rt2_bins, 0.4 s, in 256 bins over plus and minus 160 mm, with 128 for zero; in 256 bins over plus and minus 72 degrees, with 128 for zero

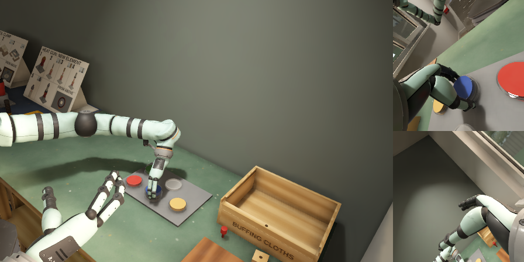R 439 -258 407, 9 98 15, 96 -12 25, 81, tips 13 -10 103, 18 89 104, 3 90 105. L 621 161 37, 0 0 -100, 40 91 0, 59, tips 17 -4 105, 17 -77 105, 2 -75 105. Base. Camera 481 -625 693, 29 84 -46, 96 -27 10

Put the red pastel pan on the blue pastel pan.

0 128 128 128 128 128 128 0 128 128 128 128 128 128 128 128 128 124 133 148 129 128 180 0 126 137 128 128 120 128 129 120 128 128 128 128
